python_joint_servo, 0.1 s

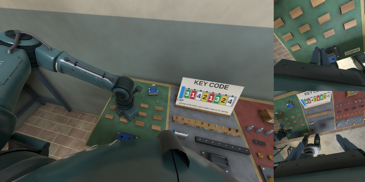R joints 161 46 -121 98 -42 109 -133, 336 -245 1372, 0 0 -100, 0 -100 0, 110. L joints 92 37 -115 124 77 -69 52, 338 123 939, 1 0 -100, -60 -80 -1, 8. Torso joints 481. Base. Head 14 48. Camera 106 19 1408, 65 16 -74, 24 -97 0
right.servo_j([2.809, 0.798, -2.112, 1.704, -0.726, 1.896, -2.328])
right.gripper.move(0.110)
left.servo_j([1.609, 0.644, -2.012, 2.156, 1.342, -1.211, 0.902])
left.gripper.move(0.008)
torso.move(0.481)
base.move(0.000, 0.000, 0.000)
head.move(0.246, 0.837)

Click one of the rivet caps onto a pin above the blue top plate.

right.servo_j([2.810, 0.795, -2.111, 1.696, -0.724, 1.901, -2.330])
left.servo_j([1.563, 0.565, -2.008, 2.257, 1.271, -1.242, 1.184])
left.gripper.move(0.000)
torso.move(0.479)
head.move(0.245, 0.836)
